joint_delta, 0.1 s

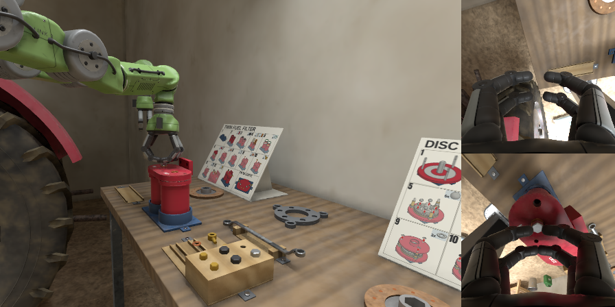R joints -36 8 63 24 131 129 -157, 468 66 959, -8 -12 -99, 83 -56 0, 11, tips 18 -14 130, 18 13 131, -18 6 130, -18 -7 130. L joints 30 14 61 30 50 -134 96, 529 458 1032, 0 0 -100, -24 -97 0, 15, tips 19 15 131, 18 -16 131, -18 -15 131, -18 16 131. Torso joints 822. Base. Camera 195 -734 1109, 54 83 -14, 84 -54 2

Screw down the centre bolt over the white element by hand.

R500500499500500500500489t500506498i500489495m500493497r500507497 L500500500500500500500501t500500500i500500500m500501500r500500500 B500500500
